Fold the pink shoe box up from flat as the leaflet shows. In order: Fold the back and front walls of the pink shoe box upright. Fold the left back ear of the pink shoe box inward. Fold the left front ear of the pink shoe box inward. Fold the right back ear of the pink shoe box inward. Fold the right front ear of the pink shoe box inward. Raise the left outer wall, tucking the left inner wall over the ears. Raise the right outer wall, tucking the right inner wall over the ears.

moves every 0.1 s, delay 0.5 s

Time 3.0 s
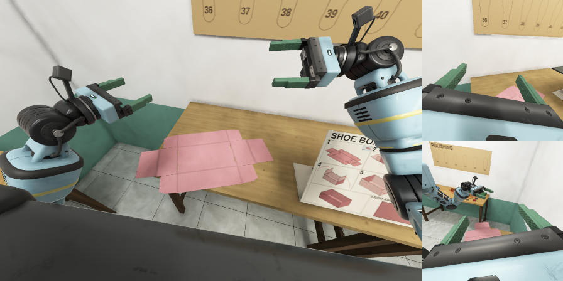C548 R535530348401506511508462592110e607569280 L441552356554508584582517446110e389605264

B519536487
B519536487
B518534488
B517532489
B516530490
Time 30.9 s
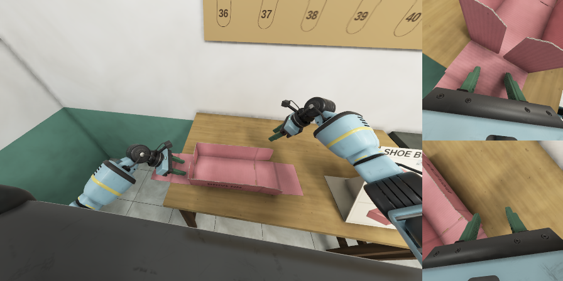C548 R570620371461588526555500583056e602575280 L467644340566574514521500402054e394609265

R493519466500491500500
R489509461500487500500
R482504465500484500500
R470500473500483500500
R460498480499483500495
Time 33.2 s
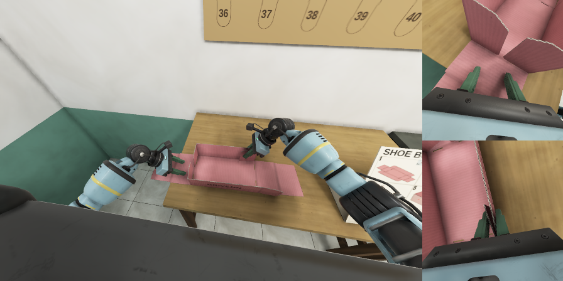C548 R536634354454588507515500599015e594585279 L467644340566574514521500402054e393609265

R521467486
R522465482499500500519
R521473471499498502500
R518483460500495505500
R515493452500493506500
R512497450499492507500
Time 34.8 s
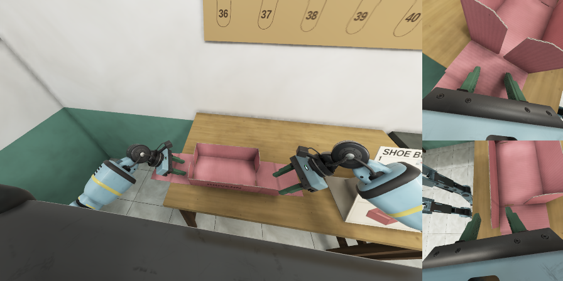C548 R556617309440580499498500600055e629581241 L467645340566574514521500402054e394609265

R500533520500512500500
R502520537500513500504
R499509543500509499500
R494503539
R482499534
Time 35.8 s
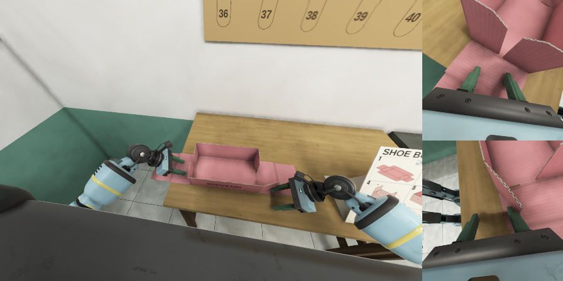C548 R558641306434575510516500599063e627588231 L467645340566574514521500402054e394609265

R478494499
R486499498
hold
hold
hold
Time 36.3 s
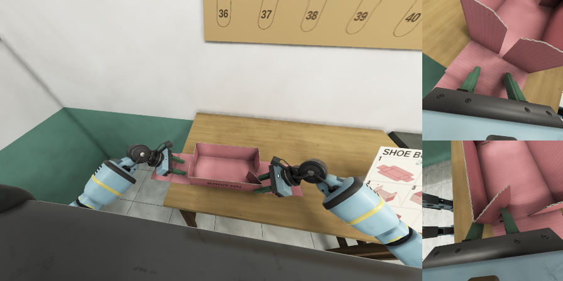C548 R539635316434574511516500599037e617595245 L467645341566574514522500402054e394609265

R502496502500500500508
R505491503500500499517
R508488504
R509487504499500498509 L499504500500499501497
R510486504499500496500 L494495501498495501500
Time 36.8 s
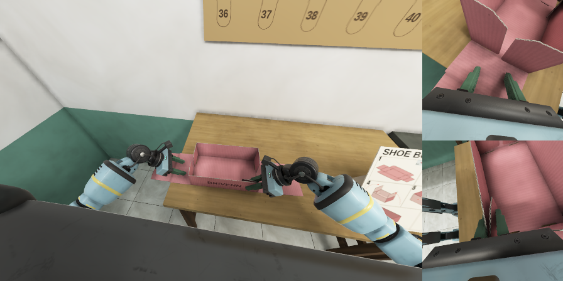C548 R533634315434574511516500599015e615596247 L467645340566574514522500402054e394609265

R510485504499500495508 L488485504495490500492
R512483504499499492500 L481476507493484499500
R513483503498499490508 L476478507492480499491
R513486505498499488500 L474487508491477499500e493499491
R512489507498499487513 L473496509490476499492
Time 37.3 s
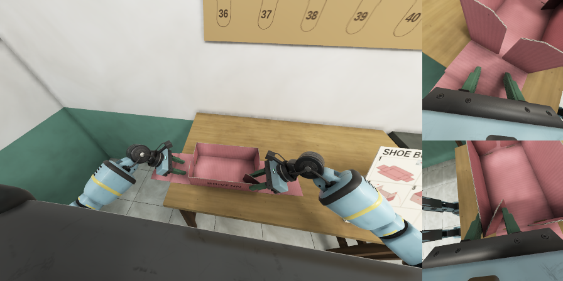C548 R536628316436576511516500599041e617594248 L466645340566574515523499403051e393609265

R510491512498499487500 L472501509490476498500
R509494515498499488512 L471502509490476499491
R508497517498499488500 L471504508490476499500
R506499517498499489510 L472503508490476498492
R505499516499500491500 L472503508490476498500
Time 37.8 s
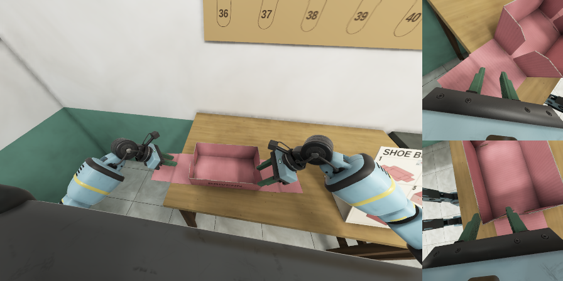C548 R543620319450586508515500599064e618587254 L455636344560576526555485417027e389607263

R504500515499500492508 L472504508490476499493e503503499
R504500513499500493500 L472504507490477499500e504503500
R502500511499499494500 L475503506491479499500
R502499507 L484501504495487500500
L495501501498495500500
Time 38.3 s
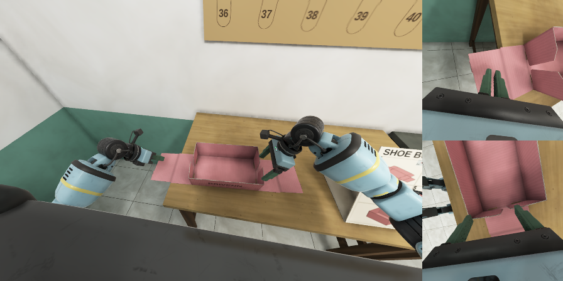C548 R547618327470595504513500599092e613582266 L439637349548581535584471454007e387607259

hold
hold
hold
hold
R499501500
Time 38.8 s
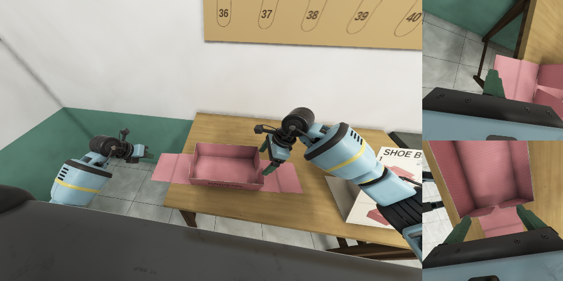C548 R549617332479598502512500599100e609579273 L428638352536585538593466488000e388607258

R499501499
hold
R500501500
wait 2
R501500504500499500500
R502501507500498500500 L500502499500500499500
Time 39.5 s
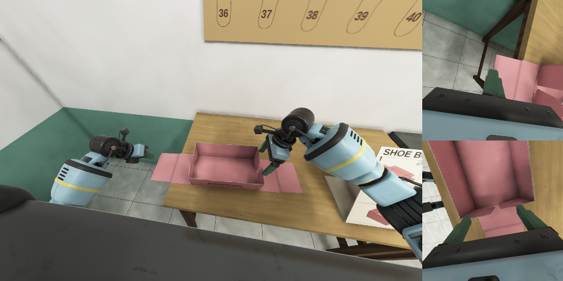C548 R548618332479598503513500599100e609579273 L428638352536585538593466489000e388607259

R501506505500498500500 L498513498500499494500
R500513502 L497526497499498489500
R500513500 L500534497498499486500
R500509500500500500491 L505533499499500485500
R501506501 L511525499499500484500
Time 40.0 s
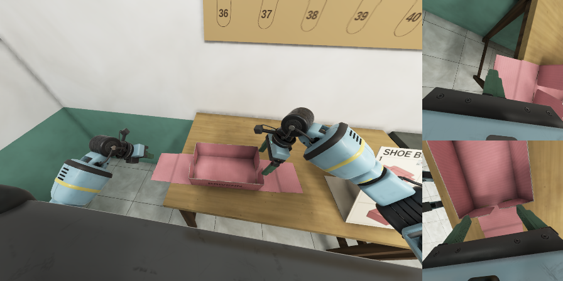C548 R549618333479598503512500599100e608579273 L428638352536585538593466489000e388607259

R500505502500500500492 L515512499499499485500
R500505502 L512495499499500491500
R500505502 L508481499e501501500
L506473500
L508471499500500501500
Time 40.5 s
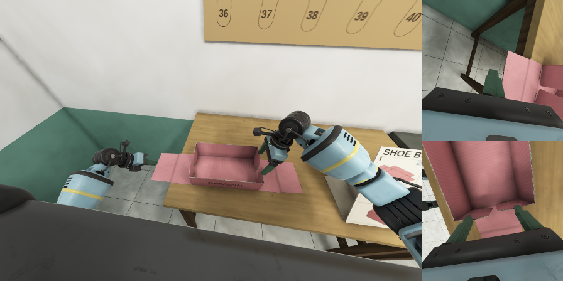C548 R549622334479598502510500599091e608580273 L429652351554576537583445491000e391611254

L513468499500500503500
L516466499500500504500
L520466498500500504500
L524469498500501504500
L527472498500501504500e508500514
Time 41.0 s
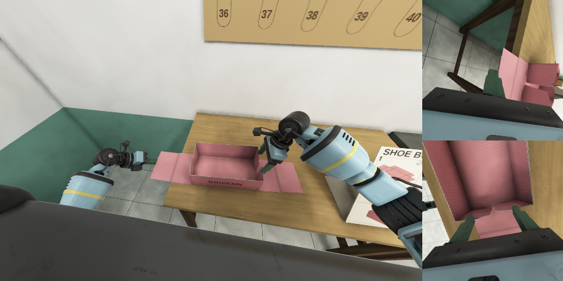C548 R549623335479598503510499599084e608580273 L434645350562570536577436492000e394612254

L530475498501500504518
L534478497500500501500
L538482496500500498539
L539485497500500496500
L539490497500500495525
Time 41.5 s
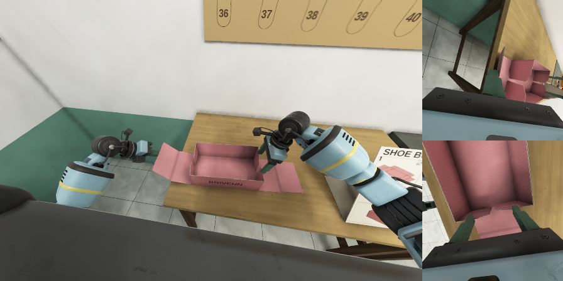C548 R549623336479598503510499599084e607580273 L443628349556574536581442491000e392610258

L539498497
L539505496500501499507
L537510497e524508504
L532513497500500503504e523507503
L524515498500500510500e519503508
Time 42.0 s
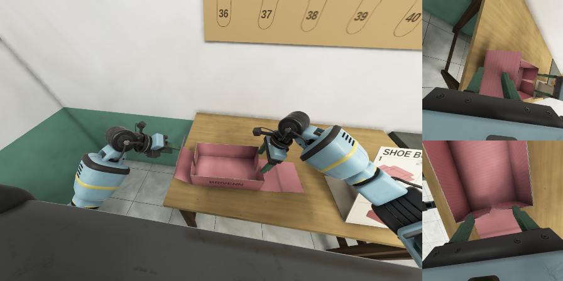C548 R549623336479598503510499599084e607580273 L462618347557573537581441492046e399612265

L516515499501500515500
L509516500502500518500
L505516500502500519496
L503516500502500519500e504492517
L501517500501500518482e499489520
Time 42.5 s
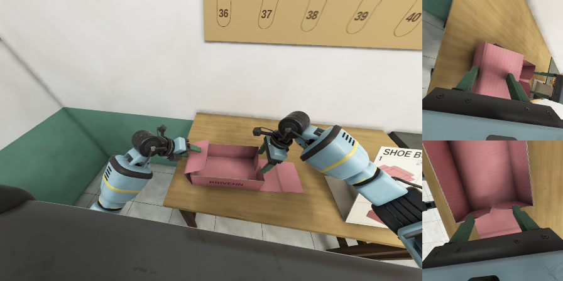C548 R549623336479598503510499599084e607580273 L481621345556574537582443492064e411616268

L497518501501500518500e496488520
L495516501501500516482e496488518
L493512501501500514500e496487517
L494509501501500511482e495487516
L493504502501500507500e493489511
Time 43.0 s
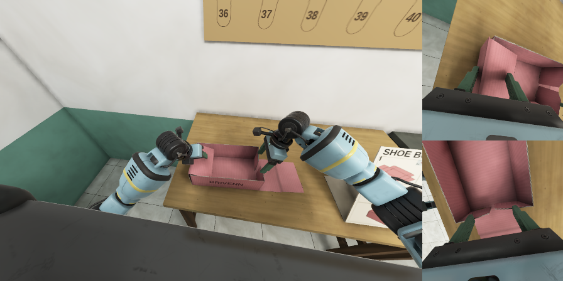C548 R549623336479598503510499599084e607580273 L485629345529587540596473490053e417614275

L494501501500500503490e491492507
L492498501499500501491e490493505
L492497501500500502492e491493505
L495497501500501502500
L498498501
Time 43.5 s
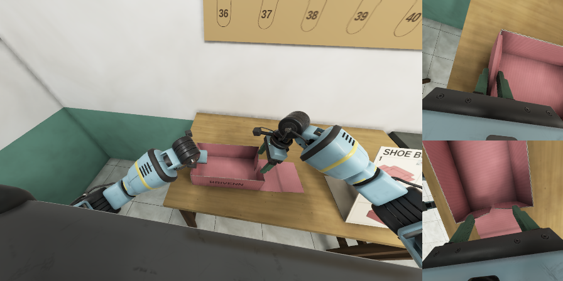C548 R549623336479598503510499599084e607580273 L482635345505590542599499490019e415607285

L499499501500500501497
hold
hold
hold
hold
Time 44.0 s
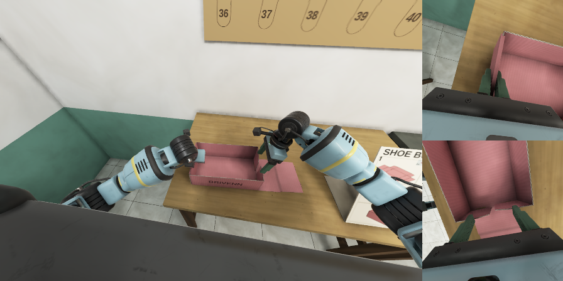C548 R549623336479598503510499599084e607580273 L480634345505591542599499490009e411603288

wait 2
R505496500500507501503
R511489500501516502506 L500500500
R517491501503526503500 L498500500
R521500501504532504510 L495500500e491494503
R523507501505535505500 L492500500e487491504
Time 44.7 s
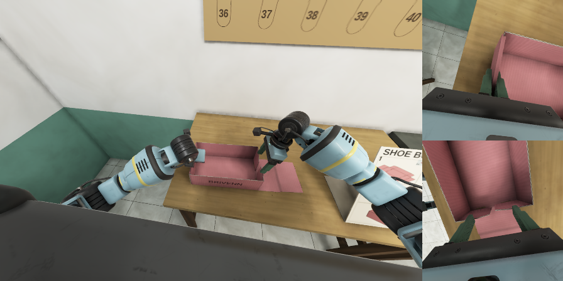C548 R549623336479598503510499599084e607580273 L479634345503591542600501490006e411603288

R524509502505535505515 L491500501e487492503
R525510501505535505500 L491501501
R525512501505536505504 L493502501
R525514501505536505500 L496506501
R525518501505535505505 L499513501
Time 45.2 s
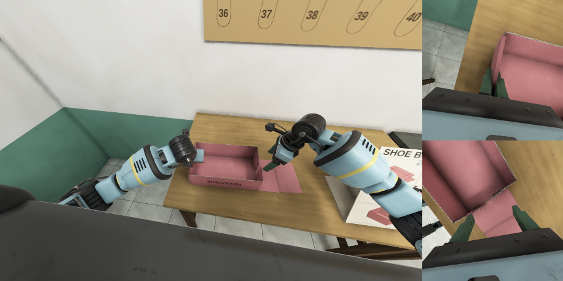C548 R557620336477596516550497587091e613581267 L478634345504591542599500490006e409602288

R526523500505536505500 L500517501
R526526500504535505500 L500523501
R521528501503528504500 L500524500
R515528502503519502500 L500522500
R508525501502511501500 L500519500
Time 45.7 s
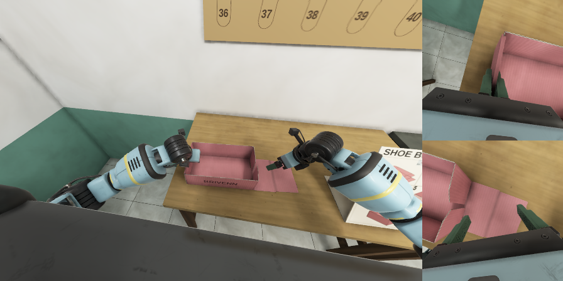C548 R570626337486592537593499538108e620586253 L475635346504590543599500490006e405600289

R503518501
R500509502
L500516501
L500511501
R500503502 L500506501
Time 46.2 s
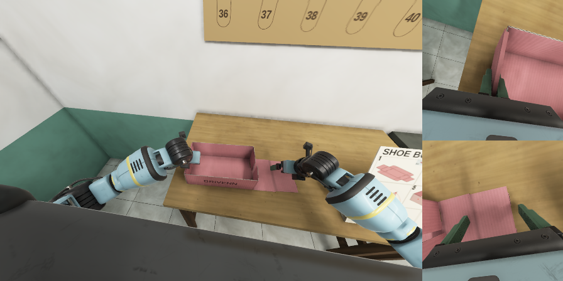C548 R581641337500588547599506489108e619594245 L475639347504591542599500490007e405601288

L500505501
hold
hold
R493503502
R486503503500500501500
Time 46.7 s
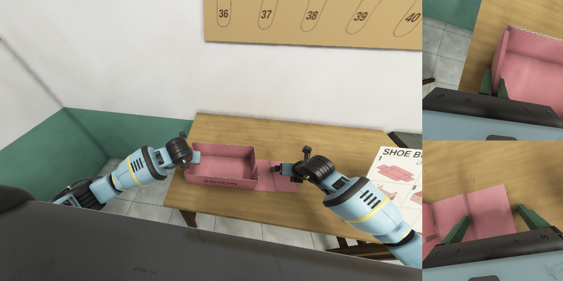C548 R581643337502588547599505486108e618595243 L475639346504591541599500490006e405601288

R481503503
R482503502
R488503501
hold
hold
R492498500
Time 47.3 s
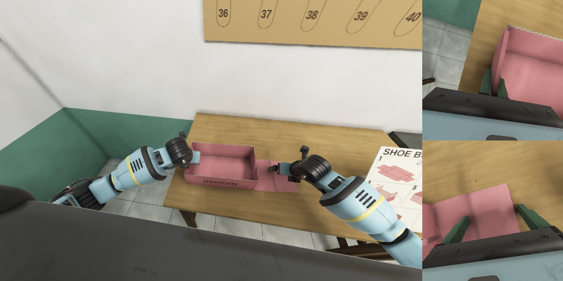C548 R578643337503588547599504485109e616596244 L474639346504591541599500490006e405601288

R493492500
R492485501
R491482501
R487479501
R483476501
R478475502
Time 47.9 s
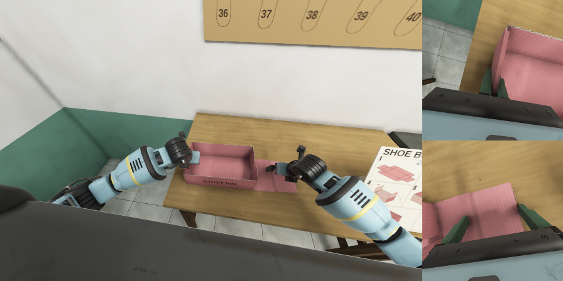C548 R577643337504588547599504485109e615597245 L474639346504591541599501490006e405601288

R474477502
R471480503
R474482504
R483489503
R493497501
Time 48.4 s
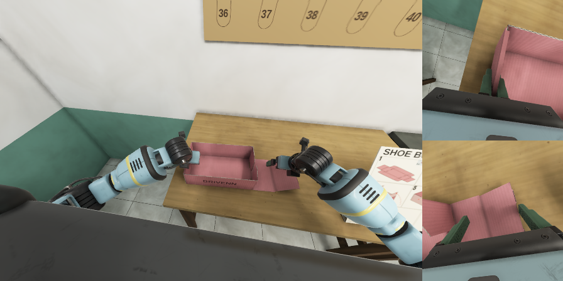C548 R574633337504588547599504485109e615595248 L474639346504591541599501490006e405601288

hold
hold
R515497499
R530493498500500500463
R539490497500500501500
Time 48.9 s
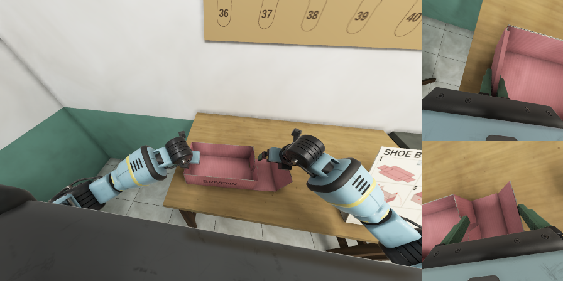C548 R563623338502588547599506486108e610595256 L474639346504591541599501490006e405601288

R541490497499499502460
R542500497498498504460
R541511497498497505460
R535515497498497505460
R529513498498498505460
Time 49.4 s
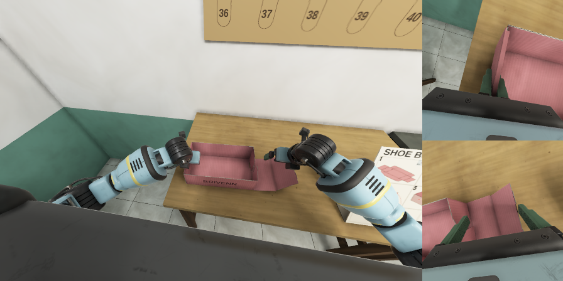C548 R570621337501588547599506486101e614593253 L474639346504591541599501490006e405601288

R516508499499499503464
hold
hold
hold
R500512498499500500500
